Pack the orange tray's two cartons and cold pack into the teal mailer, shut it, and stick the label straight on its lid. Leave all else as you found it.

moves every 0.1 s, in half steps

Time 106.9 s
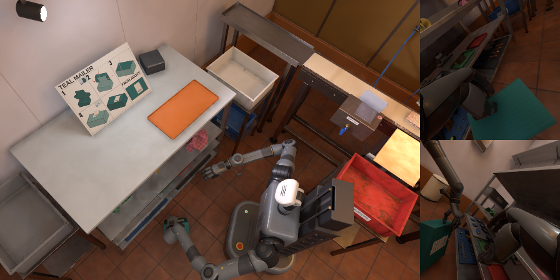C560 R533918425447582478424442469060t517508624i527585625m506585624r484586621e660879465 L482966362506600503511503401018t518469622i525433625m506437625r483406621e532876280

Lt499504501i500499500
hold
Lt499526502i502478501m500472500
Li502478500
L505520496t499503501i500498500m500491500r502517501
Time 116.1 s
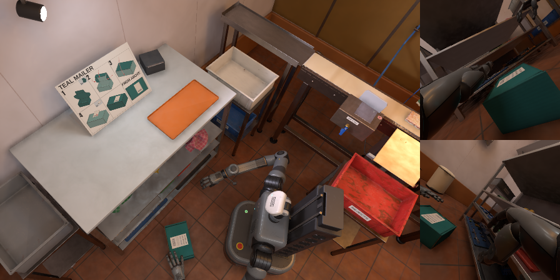C560 R533958425447582478424443469060t517508624i527585625m506585624r484586621e660919465 L485999308476575561537566434028t563400575i533360599m506351606r479359601e575940253

Lt494496498
Rt516507501i501510499m500505501
Rt543531494i503528494m500519501r499510500 Li500499499
Rt554555478i505545483m500543495r497528497 Li500499498r500500499
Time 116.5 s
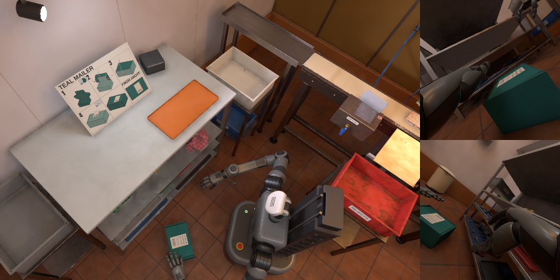C560 R533958425447582478424443469060t547524623i529604622m506597626r483591622e660919465 L485999308476575561537566434028t558397574i533357596m506348602r478355597e575940253

Rt537571460i505541478m500552485r496545486
Rt500568456i503526482m500541482r495545478 Lr500501500
Rt486543471i501511490m500521486r497525485 Li500499498
Rt486519488i501508492m500510491r499510492 Li500499498
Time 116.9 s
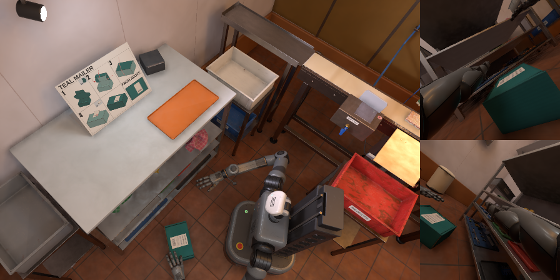C560 R533958425447582478424443469027t565598577i533638601m506646608r479639603e660919465 L485999308476575561537566434027t558397574i533359599m506348602r478356597e575940253

Rm500508492r499505494 Li500498497r500499500
R498500499t494504498 L500500500501498498500i500498497
R490504489496504495500t495503498 L507498500506496494500e512508503
R482508475492510490500r500502498 L518498502512494488500
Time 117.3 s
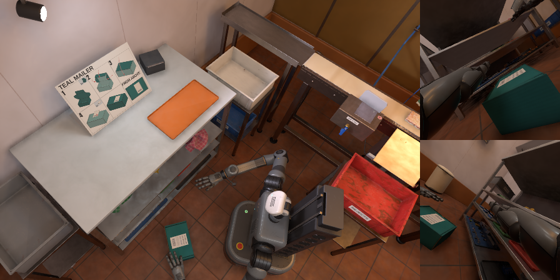C560 R532959424448583478422444472028t558603574i533643597m506653602r478644598e658918466 L487999308477574563541566437027t558397574i533360600m506348602r478355597e576941253

R470514458488516485500 L531498503519488481500e538516500
R460518447483524482500e398452552 L539494505526484474500e553522502
R452520445479530477500e394488531 L546494505532482468500e563522504
R445526436477532472500e393530507 L552494506535478463500e573522507
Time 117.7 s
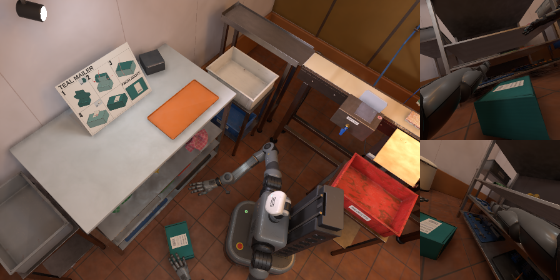C560 R523963412457587475411454496028t558603574i533643597m506653601r478645597e638911476 L496999309483564575562566457027t558397574i533360600m506347602r478355597e587945253

R445532426477532469500e393558486 L557494507537476462500e580522514
R445532422474534470500e395572468 L560494506537476462500e585520519
R442530422474534470500 L560494506537478462500e585516522
R442528422476534471500 L560494506537478462500e582510522
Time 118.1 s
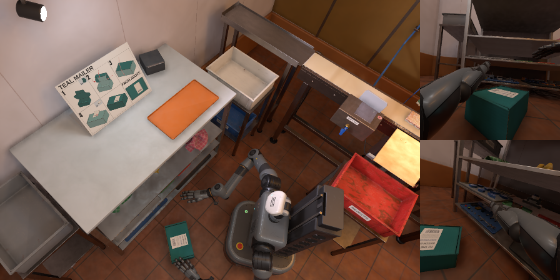C560 R511971396470590467406478526028t558603574i533643596m506653601r478645597e615925470 L509999311485546588585552487027t558397574i533360600m506347602r478355597e605949257

R442528422476532471500 L559494508538476460500e582504527
R442530422474532470500 L560494509538476460500e585502533
R442530422474534470500 L560494509537476462500e583496532
R443530425476534471500 L559494508537476462500e578488527
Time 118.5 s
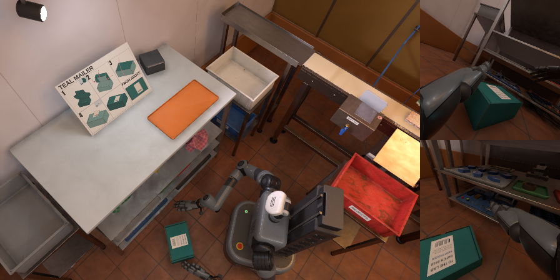C560 R498978379481588456414507551028t558603574i533643596m506653601r478645597e596937453 L521999313479525594596524516027t558397574i533360600m506347602r478355597e624948263

R447532430475530473500 L548496510536478461500e568486527
R453534438472526476500 L528498512531476461500
R465538457467518482500 L499502516523476458500e525484497
R478546479460506489500 L472504518520476456500e495486474
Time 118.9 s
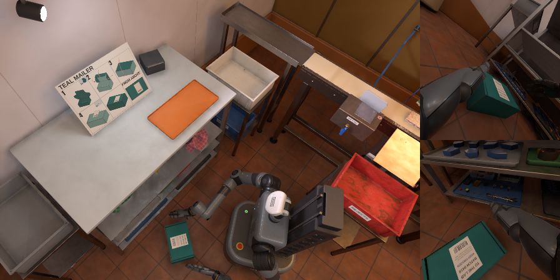C560 R490985366488578439426535558028t558603574i533643596m506653601r478645597e585942437 L525999316467513594593488534027t558397574i533360600m506348602r478355597e635945266

R493554500455496496500 L455504519516476456500
R503560514451490500500 L447506521514476455500
R509562520449486504500 L444506522514476455500
R508562521447486505500 L444506522512476453500e343452408
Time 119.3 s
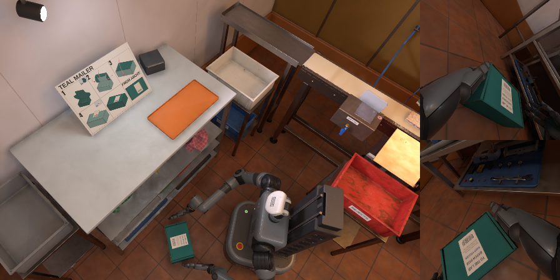C560 R491998367495550414423553535028t558603574i533643596m506653601r478644597e592945440 L513999321455515588575453546026t558397574i533360600m506347602r478355597e618940250

R507558523450488505500e506500509 L458508512509482463500e363454437
R504550524457492504500e501508487 L477504500503490480500e422470471
R505544519462492505500e497516467 L491502499501496491500e464484490
R503528511476496504500 L494500501
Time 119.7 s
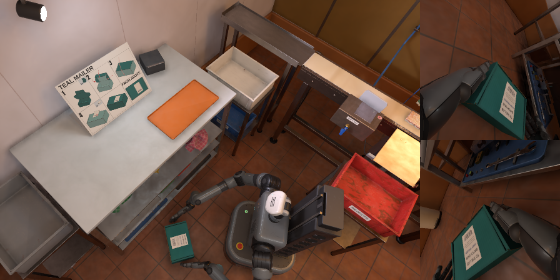C560 R492999370501520402420559511028t558603574i533643596m506653601r478644597e591946437 L508999322451519585564441549026t558397574i533360600m506347602r478355597e599933241

R502510504492500502500
hold
hold
hold
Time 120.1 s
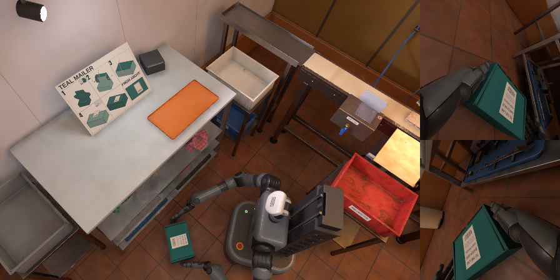C560 R492999370501519402420559511028t558603574i533643596m506653601r478644597e592947436 L508999322452519585564441549026t558397574i533360600m506347602r478355597e598933241

hold
hold
R499500502
hold
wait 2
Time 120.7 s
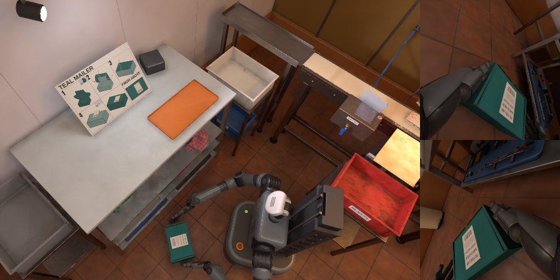C560 R492999370501519402420559511028t558603574i533643596m506653601r478644597e591947436 L508999322452519586564441549026t558397574i533360600m506347602r478355597e598933241

R504500498 L501500503
R508500495500498500500 L499502509e490500501
R511502490 L498502515e482502503
R514500485 L496502518497498501500e482506506
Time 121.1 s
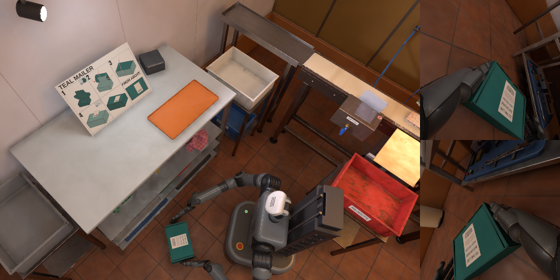C560 R494999369502519402420559510028t558603574i533643596m506653601r478644597e592947436 L507999324452519585564441549026t558397574i533360600m506347602r478355597e596933241

R517500484 L496504521
R514502485 L495502523
R512502484498498499500 L496502518i500498497
R509500485 L497500517i500498498
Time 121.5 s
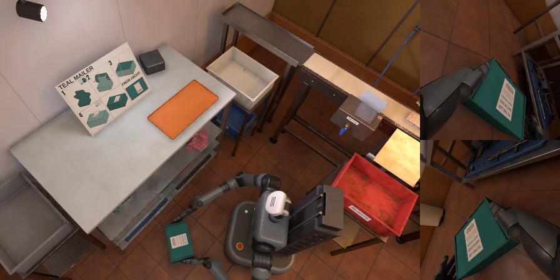C560 R497999366502519402420559510029t558603574i533643596m506654600r478645596e594948436 L506999328450520584563442551028t558397574i533358598m506347601r478355597e594935243

R507500485 L498500515
R506500487 L497500512i500499498r500499499
R505500489i500498502m500497504r500499501 Li500499498r500499499
Rm500496505 Li500500499m500503503
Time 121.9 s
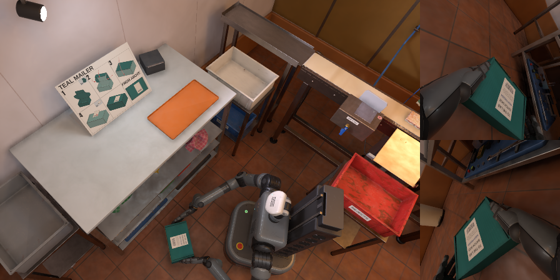C560 R497999365501520402419558511030t558603574i534644594m506655598r478646595e595949436 L506999329449521584563443552030t558397574i533356595m506345599r478354595e593936244

Ri500497503r500498502 Li500500499m500503504r500501501
Ri500497504r500497503 Li500500499r500500499
Li500501499m500504505r500501500
Rm500495505r500497503 Li500501499r500501501
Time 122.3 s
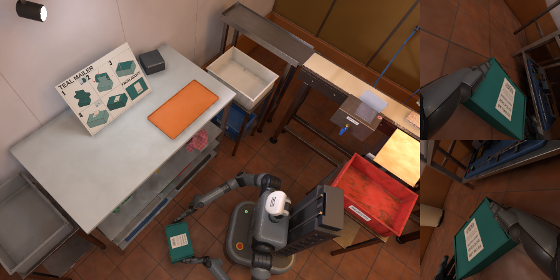C560 R497999365501520402419558511030t558603574i533644595m506655599r478645596e595949436 L506999329449521584563443553029t558397574i533356595m506345599r478354595e593936244

Ri500497504r500497503 Li500500498r500502502
Rm500494506r500497504 L499498509i500500497m500504505
R506498487i500498503m500495506 L498498511i500499496m500505505r500501502
R505498484i500498502m500495506r500497504 L497498512i500498496m500505506r500501502
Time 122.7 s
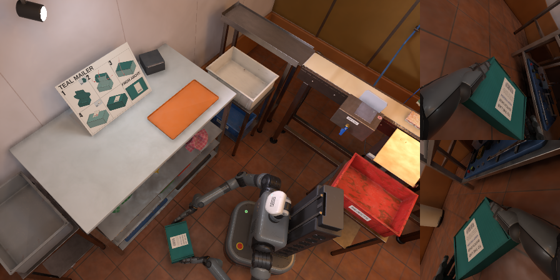C560 R497999365500520402419558512030t558603574i533644595m506654599r478645596e595949436 L506999329449521584563443553030t558397574i534356592m506345598r478354595e593936244

R506498483i500497503 L497498512i500500497
Rm500494507 L497498512i500502502m500507508r500503503
Ri500497504m500494507 Li500502504r500503504
Ri500498502m500494507 Li500502505
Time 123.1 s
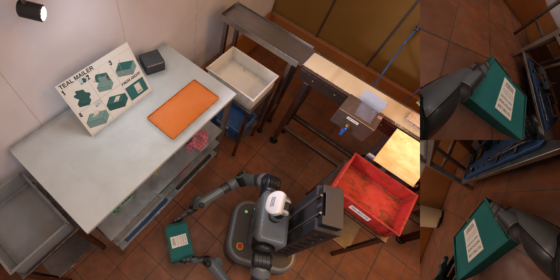C560 R497999365499521402419558513029t558603574i533643597m506654600r478644597e595949437 L506999329449522583562443553030t558397574i534355593m506345598r478354595e592936244

Rm500494507 Li500501503m500509509r500503504
Ri500498501m500493507 Lm500509510r500503503
Ri500498501 Li500502503m500509510r500503504
Ri500498501 Li500503504r500502502
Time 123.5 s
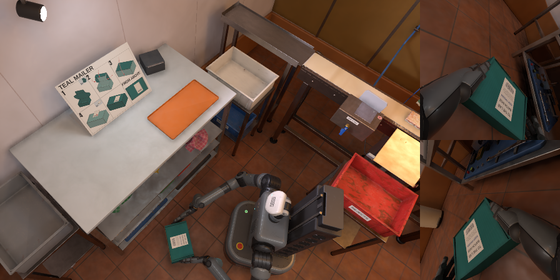C560 R497999365499521402419558513028t558603574i533642597m506653601r478644597e595949437 L506999329449523583562443554030t558397574i534355594m506345599r478354596e592936244

R509488482i500498500e495490492 L497486512m500510510r500503503e500492504
R509472482i500499499m500493507e495472492 L497470512i500503504m500510510r500503503e500476504
R504454482i500500498m500493508e494460491 L496454514i500503504m500510510r500503502e498462503
R504450482i500498500e494458491 L496450514m500509510e498462503
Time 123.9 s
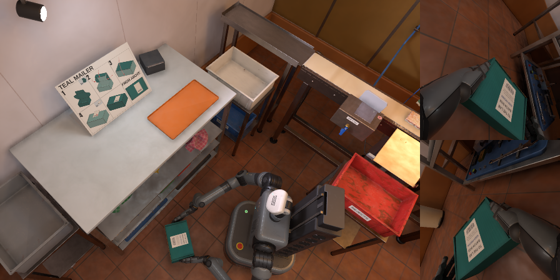C560 R497999365500521402420559513030t558603574i534644594m506655599r478646595e595943437 L506999329449523583562442554028t558397574i533357597m506347601r478356598e592931244

R504458482i500497501r501496504e495466492 L496458514i500502502m500509510r500502501e500468504
R504472482494494501500i500497502m500490511e496482491 L499474513m500509509r500502501e502484504
R504486482r501495505 Li500501501r500502500
Ri500498503m500490511r501495506 L496492514r500501499
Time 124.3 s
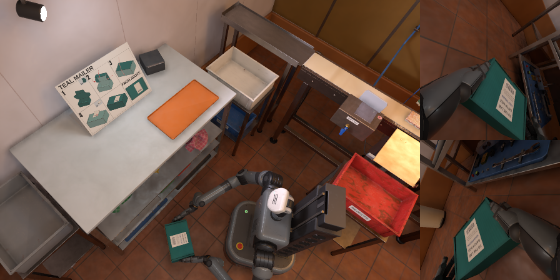C560 R497999365500521402420559513029t558603574i533642594m506655599r478645596e595938437 L506997329449523583562442554028t558397574i533357596m506347601r478356598e592926244

Rm500489511r501495506 Lr500500498
Ri500498503r501495506 Li500502502m500509509r500502499
Ri500498503m500489511
Ri500498503 Lr500502500
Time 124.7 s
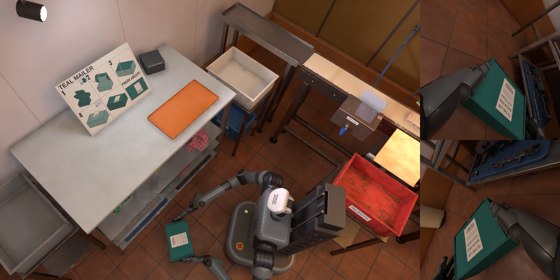C560 R497999365500521402420559513028t558603574i533642595m506653601r478644597e595938437 L506997329449522583562442554029t558397574i533356595m506346600r478357595e592926244

Ri500498503m500489511 Li500503503m500510511r500501501
Ri500498504 Lr500501502
hold
Li499504504r500501503
Lr500501503
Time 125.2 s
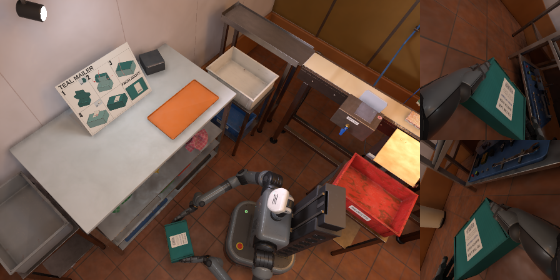C560 R497999365499521402420559513028t558603574i533642597m506653601r478644597e595938437 L506997329449522583561442554029t558397574i533357595m506346600r478356595e592926244

Ri500498503m500489511 Lm500512512
Li499504505r500502503
Lm500511511r501504505
Ri500499501 Li499504505m500511511r500502503
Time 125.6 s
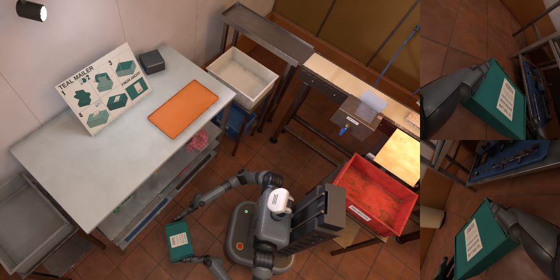C560 R497999365499521402420559513028t558603574i533643597m506653601r478644597e595938437 L506997329449523583561442554028t558397574i533357596m506347601r478356597e592926244

Lm500511511r500502504
hold
Rr500496504 Li499503503r500501502
Ri500498502 Lr500501501
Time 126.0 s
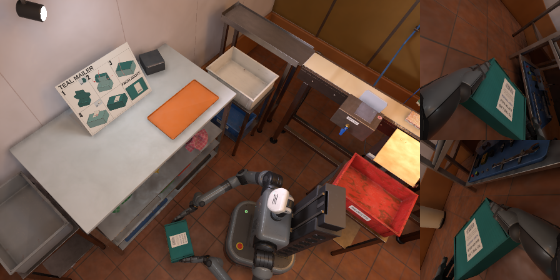C560 R497999365499521402420558513029t558603574i533643596m506653601r478644597e595938437 L506997329449523583561442554028t558397574i533358597m506347601r478356598e592926244

Lr500501502
Lr500501501
Rm500489512
Rr500497503 Lm500511511r500501501
Lr500501500
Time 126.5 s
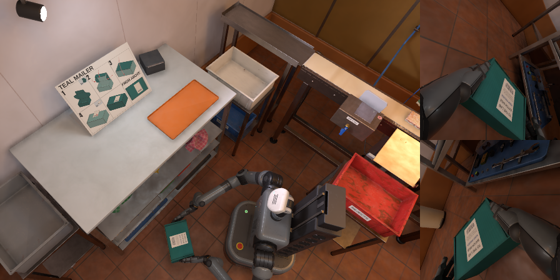C560 R497999365499521402420559513029t558603574i533643596m506653601r478644597e595938437 L506997329449523583561442554028t558397574i533358597m506347601r478355597e592926244

Rm500490511 Lr500501500
Rm500489511 Lr500501501
Rr500497504 Lm500512511r500502502
hold
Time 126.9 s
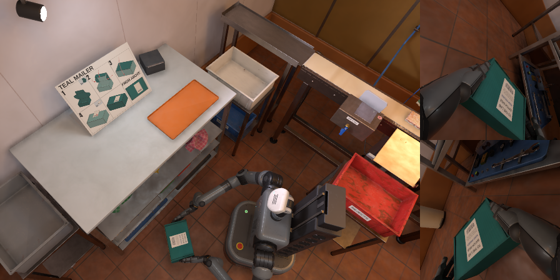C560 R497999365499521402420559513029t558603574i533643596m506654601r478644597e595938437 L506997329449523583561442554028t558397574i533358597m506347601r478356597e592926244

hold
Rm500490510 Li499503504r500502502
Ri500498503r500497503 Lr500502503
R504490482m500490509 L498490515i500502503r500503503
R504486482m500489510 L498486515r500502502
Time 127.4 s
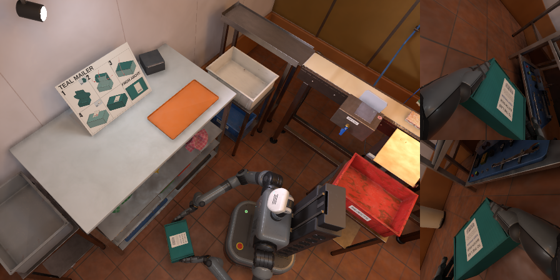C560 R497999365499521402420559513029t558603574i533643596m506654601r478644597e595938437 L506997329449523583561442554027t558397574i533358597m506348601r478356597e592926244

R504478482i499496504m500488511e495488492 L498480515r500501501e498490503
R505470480i499496505e495478490 L497472517i499503503r500502503e500482504
R504464482i499496504m500488511e495474490 L497466517e500476504
R505462480i500497502e495470490 L496460514r500501502e500472504
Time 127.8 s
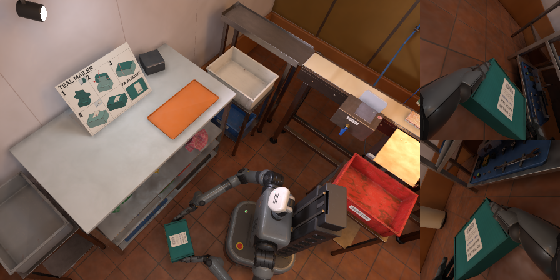C560 R497995365499521402420559513028t558603574i533643597m506653601r478644597e595934437 L506993329449523583561442554028t558397574i533358597m506347601r478356598e592922244

R505454480m500488512r500498502e495464490 L495454516i500502502e500466504
R505448480i500499500m500487511e495460492 L497448517r500501501e498462503
R505444480i500499500m500488511e496460495 L497442517m500512512e496458500
R505440480i500499499m500489511e497460498 L497440517r500501501e497456498
